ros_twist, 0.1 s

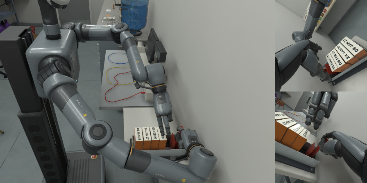R 581 -386 110, 9 41 -91, 20 88 42, 0, tips 35 78 94, 29 110 121, 6 40 65, -13 38 60. L 504 -321 177, 28 -3 -96, 8 100 -1, 96, tips 17 12 122, 29 -104 124, 6 -107 125, -13 -40 64. Camera 267 -865 747, 17 80 -58, 98 -16 6

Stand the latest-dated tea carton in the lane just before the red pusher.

right_twist: {linear: {x: -0.071, y: 0.004, z: 0.001}, angular: {x: 0.00, y: 0.00, z: 0.00}}
right_gripper: {position: 0.000}
right_thumb: {thumb_x: 0.000, thumb_y: 0.000, thumb_z: 0.000}
right_index: {index_x: 0.000, index_y: 0.000, index_z: 0.000}
right_middle: {middle_x: 0.000, middle_y: 0.000, middle_z: 0.000}
right_ring: {ring_x: 0.000, ring_y: 0.000, ring_z: 0.000}
left_twist: {linear: {x: -0.068, y: 0.160, z: 0.127}, angular: {x: 0.00, y: 0.00, z: 0.00}}
left_gripper: {position: 0.096}
left_thumb: {thumb_x: 0.000, thumb_y: 0.000, thumb_z: 0.000}
left_index: {index_x: 0.000, index_y: 0.000, index_z: 0.000}
left_middle: {middle_x: 0.000, middle_y: 0.000, middle_z: 0.000}
left_ring: {ring_x: 0.000, ring_y: 0.000, ring_z: 0.000}
